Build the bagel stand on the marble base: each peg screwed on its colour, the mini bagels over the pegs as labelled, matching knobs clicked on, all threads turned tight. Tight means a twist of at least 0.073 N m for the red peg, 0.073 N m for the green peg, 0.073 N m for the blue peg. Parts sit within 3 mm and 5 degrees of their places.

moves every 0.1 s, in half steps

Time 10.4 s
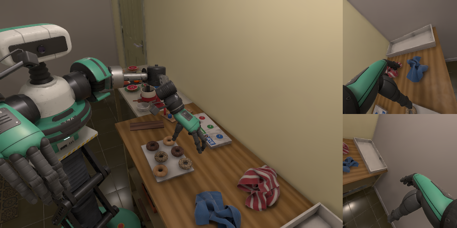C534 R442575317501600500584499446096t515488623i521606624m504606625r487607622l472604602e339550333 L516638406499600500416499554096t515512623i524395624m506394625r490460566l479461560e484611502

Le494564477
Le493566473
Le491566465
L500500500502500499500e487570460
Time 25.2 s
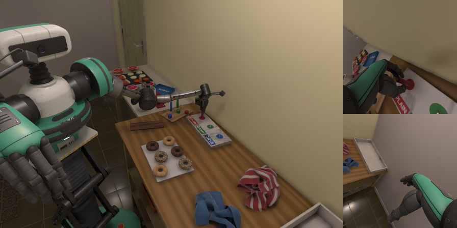C534 R442575317501600500584499446096t515488623i521606624m504606625r487607622l472604602e339550333 L555687544500600500499500400018t515470625i524438625m506437625r490459561l478460555e470643503

L499500503501502502500t500494500
L499500503t500498500i500501500m500501500r500500501
L500500500500508500500t500495498i499503499m500504499
L500498500500530500500t501489496i499505498m500506498r500500497l500500498
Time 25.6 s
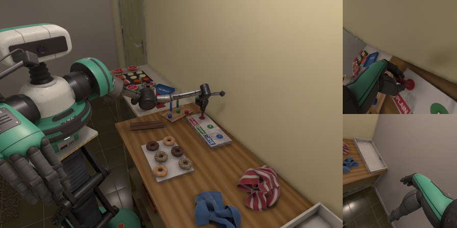C534 R442575317501600500584499446096t515488623i521606624m504606625r487607622l472604602e339550333 L555687544500600500498500400013t515466625i524440626m506437625r490460566l479461559e469644504

L500498500500554500500t501492497i499504498m500504498l501500497
L500498500500578500500t501492497i500504498r500500497
L500498500500594500500t500490497i499504499m500504499r500500497l501499497
L500498500500600500500t500488496i499505499m500505498r500500497
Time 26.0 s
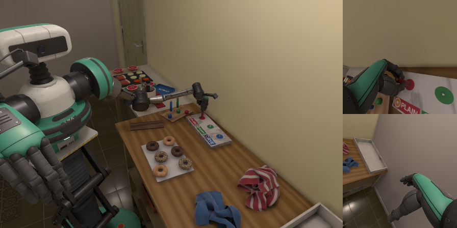C534 R442575317501600500584499446096t515488623i521606624m504606625r487607622l472604602e339550333 L555687544499600500447500415009t516464624i523442624m506439624r490460562l479461556e457651511

L501498502500600500500t500487496m500506498r500500497l500500498e448498553
L501498502500600500500t500485495i499506498m499507497r500500497l500500498
L503498501500602500500t501483494l500500498
L503500501498602501500r500499497l500499498
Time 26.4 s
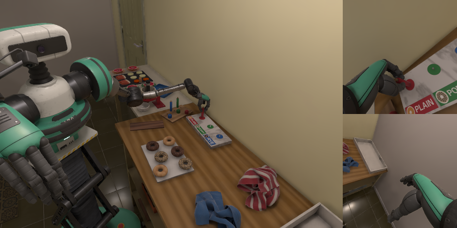C534 R442575317501600500584499446096t515488623i521606624m504606625r487607622l472604602e339550333 L554687544499600501404499472007t516464624i523444624m506440624r490460559l479460553e449649521

L503500503498600501500t500481493i499506498m500507497
L503500503500596500500l500499499
L504500501500592500500
L503500501498562501500t499482493r499499499l500499499
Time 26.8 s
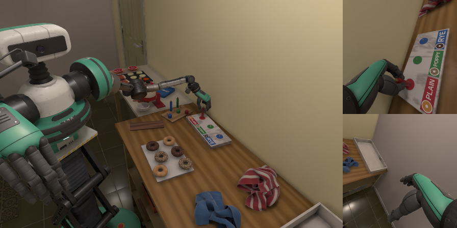C534 R441575317502600500584499446096t515488623i521606624m504606625r487607622l472604602e339550333 L554687544500600501409499541006t517464624i523444624m505441624r490460557l479459552e457638524

L503500501498526501500
hold
Lt498482493r500498499
Lt498484494i499505498r500499500
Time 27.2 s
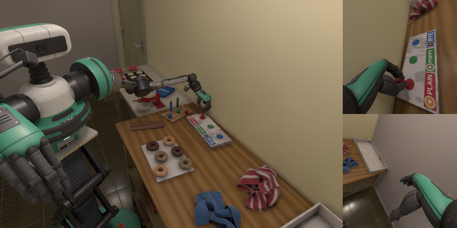C534 R442575317501600500584499446096t515488623i521606624m504606625r487607622l472604602e339550333 L555687544500600501414500551006t517464624i523444625m505441624r490458556l478459551e460635524

L504500499t499494498i500502499m500503499
L504500499500498500500t500501500i500499500m500499500r500501500
L504500499500486500500t500501500r500501500
L504500499498470501500t500501500i500498500m500498500
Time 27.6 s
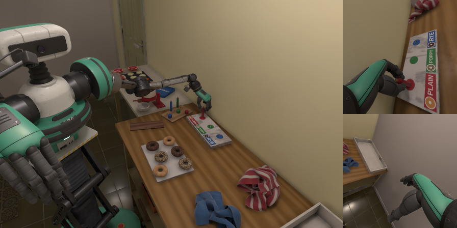C534 R442575317501600500584499446096t515488623i521606624m504606625r487607622l472604602e339550333 L555687544500600501412500548010t517467624i523443625m505440624r490459556l478459551e460636524

L501500497497442499500t500501499i500497500m500497500e454546502
L501500497499416498500
L499500498499400498500t500500499m500499500
L499498498499396498500m500501500
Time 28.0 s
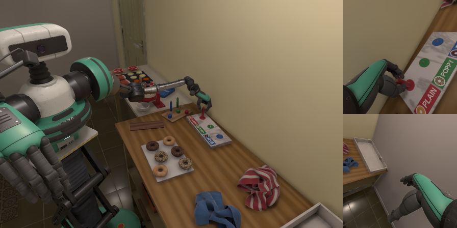C534 R442575317501600500584499446096t515488623i521606624m504606625r487607622l472604602e339550333 L555687544499600500400499505014t517468624i523440625m505437624r490459556l478459551e450645524

L499498498501396497500i500498500m500501500r500500501l500500501
L502500499501396497500t499501501m500499501r500500504l500501503
L502502499500396500500i500498501
L500500500500396500500l500500502
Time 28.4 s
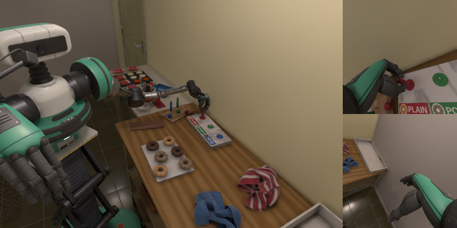C534 R442575317501600500584499446096t515488623i521606624m504606625r487607622l472604602e339550333 L555687544500600499430500429017t516469624i523438625m505437625r490459559l478459553e453649517

L500500500500396500500t499501500i500499500m501499500r500500503l500500503
L498500501500398500500i500499500r500500503
L498498501501430502500r500499503l501502503
L497498499501470504500r500500502l501501503
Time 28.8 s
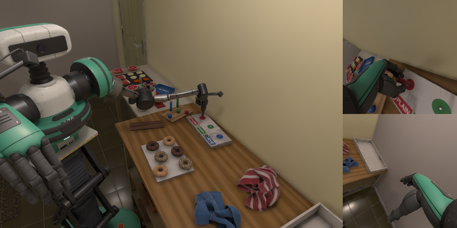C534 R442575317501600500584499446096t515488623i521606624m504606625r487607622l472604602e339550333 L555687544501600499489499401018t515470624i523437625m506436625r490459563l478460556e467645506

L498498501501492502500r500500502l501501503
hold
Lr500501501
Lt500499500i500502500m500501500r500501502
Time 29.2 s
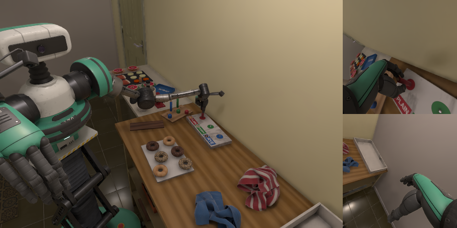C534 R442575317501600500584499446096t515488623i521606624m504606625r487607622l472604602e339550333 L555687544500600500492500400019t515470624i523437625m506436625r490459565l479461559e468644506

L500500500501502502500t500496500i500505500m500505500r500501501
hold
L501500502500502500500t500496500i500505500m500505500
L501500502500504500500t500496500i500500499m500501500
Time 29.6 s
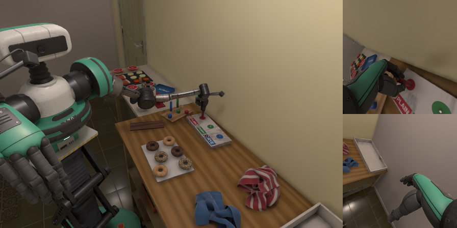C534 R442575317501600500584499446096t515488623i521606624m504606625r487607622l472604602e339550333 L555687544500600500491500400011t515467624i524440626m506440625r490460566l479461559e468644506

L500500500500524500500t500496499i500503499m500502499
L501500497500550500500t501488496i499506498m500505498r500500498l500500498
L499500498500574500500t502482493i498510497m499509496r500500497
L500500500498588501500t501485494i498508497m499508496l501500497
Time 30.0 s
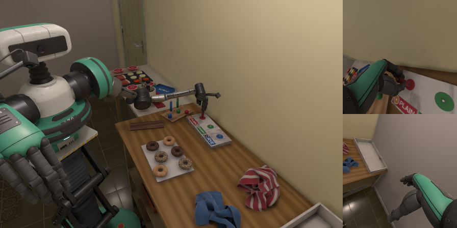C534 R442575317501600500584499446096t515488623i521606624m504606625r487607622l472604602e339550333 L555687544500600500460500408008t516464624i524442625m506441625r490460564l479461558e460648511

L502500499500594500500i498508497m499508496r500500497
L502500499501596502500t501484494i498509497m500509496r500500497l501499497
L502498499501598502500i499508497
L502500499500596500500r500500497l500500498
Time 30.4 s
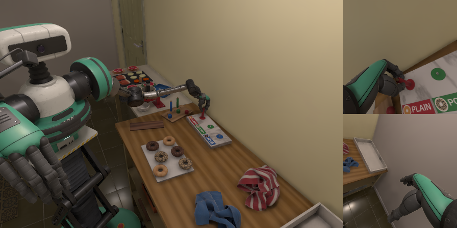C534 R442575317501600500584499446096t515488623i521606624m504606625r487607622l472604602e339550333 L555687544499600500411499455007t516465624i523443625m506442625r490460561l479460555e450648520

L501500497500596500500t501483494m500508497l500500498
L501500497499596503500m500507497r500499497l500500498
L502500499499596503500
L501502497499594503500i498506498l500499498
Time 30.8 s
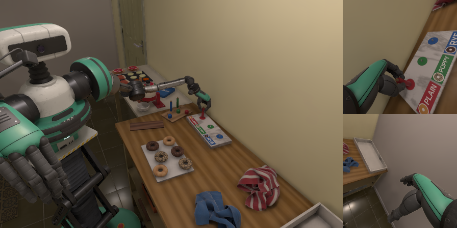C534 R441575318501600500584499446096t515488623i521606624m504606625r487607622l472604602e339550333 L555687544499600500403499523007t516465624i524444624m506442625r490459558l479460553e454641525

L501500497500566500500t500482493r499499499
L501500497500530500500
hold
Lr500499499l500499499
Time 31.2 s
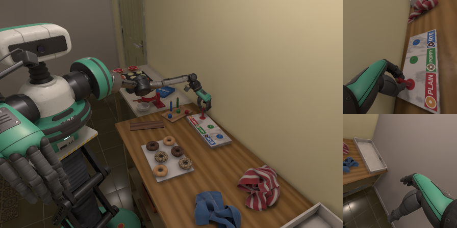C534 R442575317501600500584499446096t515488623i521606624m504606625r487607622l472604602e339550333 L555687544500600501414500551007t516465624i523443625m506443625r490458557l478459551e461634524

L501500497498500501500t499484494i499506498m500506497
Lt500493498i500503499m500503499
L501500497500498500500t500501500i500499500m500499500r500501501l500501501
L501500497500486500500t500501500
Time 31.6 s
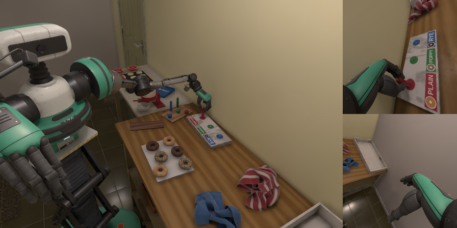C534 R442575317501600500584499446096t515488623i521606624m504606625r487607622l472604602e339550333 L555687544501600500414500551009t516466624i524443625m506442625r490458556l478458551e461634524

L501502497500472500500t500501500i499498500m500498500
L499502498500446500500t500501500i500498500m500497500
L499500498500418500500t500501499i500497500m500497500
L499500498499402498500e452548495
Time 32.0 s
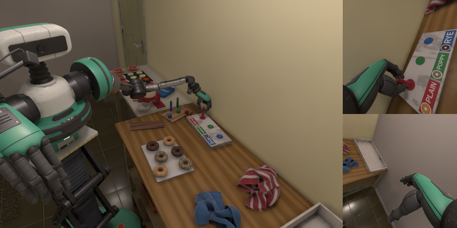C534 R442575317501600500584499446096t515488623i521606624m504606625r487607622l472604602e339550333 L555687544500600500403500524014t516469624i523441625m506440625r490459557l478459552e452641526

L499498496499398498500t500501500i500498500m500498500r500500501
L501498497499396498500i500498500m500498500r500500503l501500502
L502500499499396498500t499501500i500498500r500501504l501501505
L502500499499396498500t499500500
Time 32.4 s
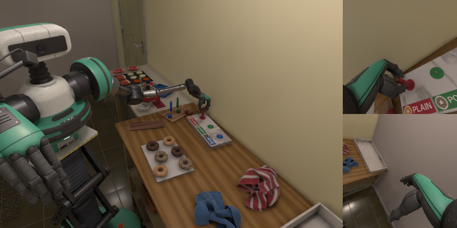C534 R442575317501600500584499446096t515488623i521606624m504606625r487607622l472604602e339550333 L555687544500600499417500444018t516470624i523438625m506437625r490459560l478460554e450648521

L500500500500396500500l500501502
L501500502501396502500i500499501r500500502l500500502
L498500501501396502500m500499501r500500502
L497500499503424501500r500500502
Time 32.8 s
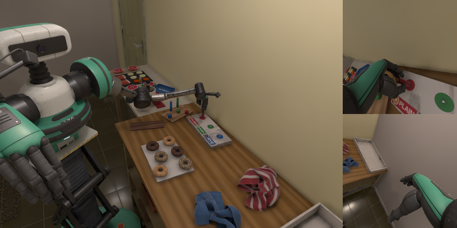C534 R442575317501600500584499446096t515488623i521606624m504606625r487607622l472604602e339550333 L555687545501600499477499403019t515470624i523436626m506437625r490460563l478460557e464645510

L497498499503466501500r500500502l500500502
L498500501501492502500r500500502
Lr500500502
Ll501500501
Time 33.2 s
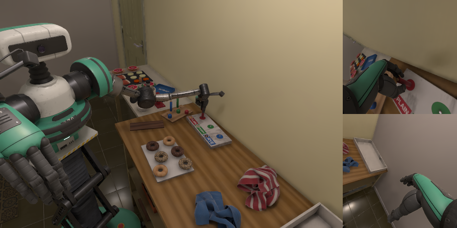C534 R442575317501600500584499446096t515488623i521606624m504606625r487607622l472604602e339550333 L555687544500600500492500400019t515470624i523436626m506436626r490460565l478461559e468643507

Li500503500m500502500r500500501
Lt500496501i500506500m500506500
L499500498500502500500i500507500
Lt500496500m500506499
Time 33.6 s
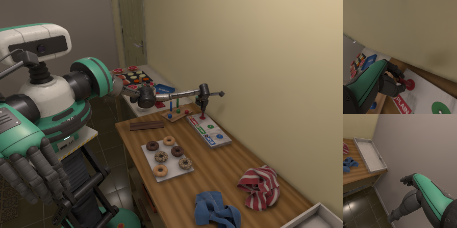C534 R442575317501600500584499446096t515488623i521606624m504606625r487607622l472604602e339550333 L555687544500600500491500400012t515468625i524441626m506440626r490460566l479461560e468643507

L500500500500504500500i500503499m500502499
L500500500500522500500t500492497i499505498m500504498r500500499l500500499
L501500497500546500500t501487496i499508497m500505497r500500497l500500497
L499498498500570500500t501487495m500506497
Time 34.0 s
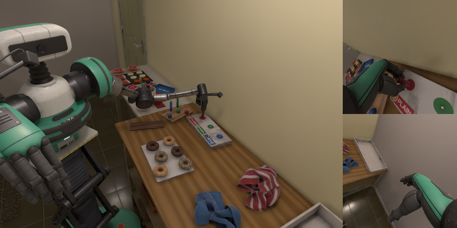C534 R442575317501600500584499446096t515488623i521606624m504606625r487607622l472604602e339550333 L555687544500600500475500403008t515465624i524442626m506442625r490460565l479460559e464646510

L499498498499588503500t501487496i498508497m500506497r500500497
L501498497499596503500m500507497r500500497l501499498
L501498497500596500500t501486496i498509497m500508497l501499498
L501498497500596500500t502483494m500509496r500500497l501499498
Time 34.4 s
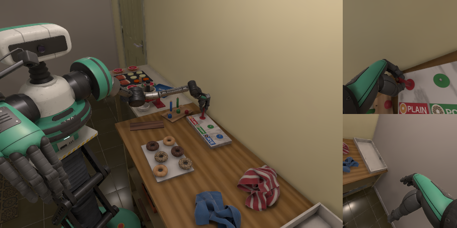C534 R442575318501600500584499446096t515488623i521606624m504606625r487607622l472604602e339550333 L555688544499600500421499439007t515465624i524443625m506442625r490460561l479460556e452648519

L501498497500596500500t502482493i498510496m500510496r500500497l500500498
L501498497500596500500l500500498
L501498497501596502500r500499497l500500498
L501498497499594503500t503481493i498508497l500499498
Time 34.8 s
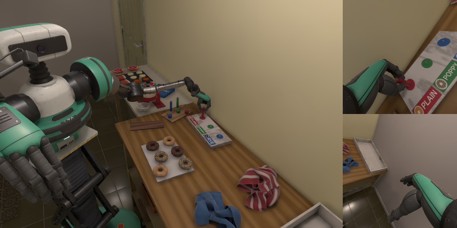C534 R442575318501600500584499446096t515488623i521606624m504606625r487607622l472604602e339550333 L555687544499600501400499504007t515465624i524445625m506442625r490460558l479460553e451643526

L499500498499592503500
L499500498498570501500
L499498498500536500500m499508496r499499499l500499499
hold
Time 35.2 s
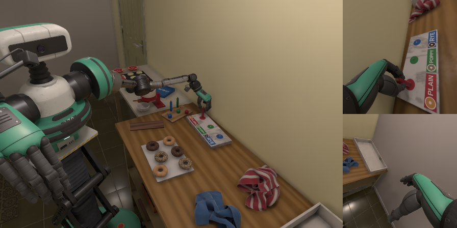C534 R442575317501600500584499446096t515488623i521606624m504606625r487607622l472604602e339550333 L555687544500600500413500549007t516466624i524444625m506443625r490459557l478459552e461633524

hold
Lt501485495i498506498m500506497r500499500
L499498498500496500500t500495498i499502499m500502499
L499498498500482500500t500501500i500499500m500499500r500501500
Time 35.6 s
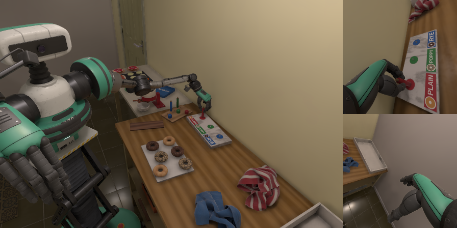C534 R442575317501600500584499446096t515488623i521606624m504606625r487607622l472604602e339550333 L555687544500600500413500549008t515466624i524444625m506443625r490458556l478458551e461634524

L501498497499466498500t500501500m500499500r500501500
L500498500499438498500t501502500i500498500m500498500
L500498500499412498500t501501500i500497500m500497500
L499500498499400498500t501503500i500496500m500496500
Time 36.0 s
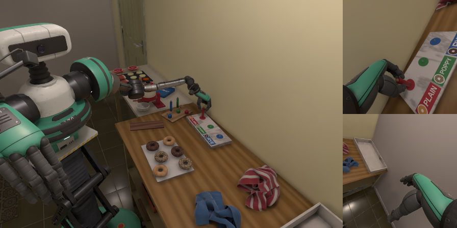C534 R442575317501600500584499446096t515488623i521606624m504606625r487607622l472604602e339550333 L555687544500600500400500501014t516469624i524441625m506440625r490459556l478458551e451641527

L501500497499398498500t500502500
L501500497499396498500i500496500m500497500r500501502l500500503
L502498499501396497500t499500500r500501506l501502505
L501500502502396499500r500501505l501503506
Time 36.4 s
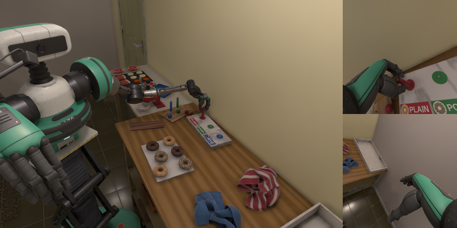C534 R442575317501600500584499446096t515488623i521606624m504606625r487607622l472604602e339550333 L555687544500600500426500433019t515471624i524437625m506436625r490460560l478459555e450646523

L501500502500396500500l500502503
L500500500500394500500r500499504l500500502
L498500501500402500500m501500500l500500502
L498498501501436502500r500499503
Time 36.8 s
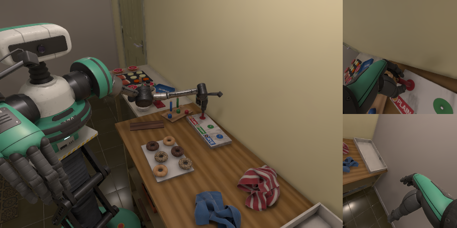C534 R442575317501600500584499446096t515488623i521606624m504606625r487607622l472604602e339550333 L555687545501600500487500401019t515471624i524436625m506436625r490459564l478460558e464644511

Lr500500502
Ll500500501
hold
L498500501500500500500
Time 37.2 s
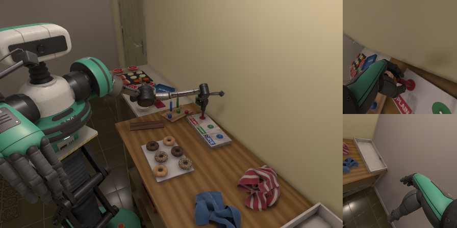C534 R442575317501600500584499446096t515488623i521606624m504606625r487607622l472604602e339550333 L555687545500600500492500400019t515471624i524436625m507436625r490460566l478460559e468642508

hold
Lt500495500i500505500m500505500
L499500498500502500500l501501500
L499500498t500495500i500505500m500505500
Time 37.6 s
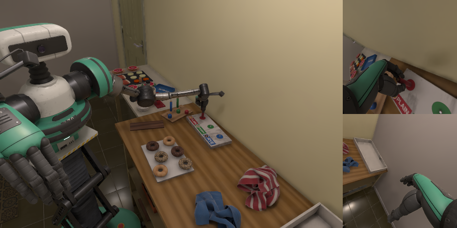C534 R442575317501600500584499446096t515488623i521606624m504606625r487607622l472604602e339550333 L555687545500600500491500400013t515468624i524440625m507440625r490460566l478461559e467642509

L499500498500502500500i500502500m500501500
L499500498500516500500t500493498i499503499m499503499r500500499
L500500500500542500500t501486495i498507497m499506497r500500497l500500498
L500500500501568502500t502482493i498510496m499509495l501500497
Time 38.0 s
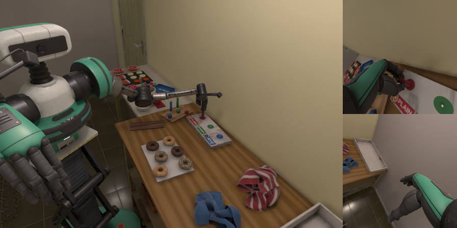C534 R442575317501600500584499446096t515488623i521606624m504606625r487607622l472604602e339550333 L555687544500600500471500404008t515464624i523441625m506441625r490460564l479461558e464644511

L500498500499584503500r500500497
L500498500498594501500t501483494i498510497m500509497r500500497l501499497
L502498499500596500500r500500497
L502498499500596500500r500500497l500500498
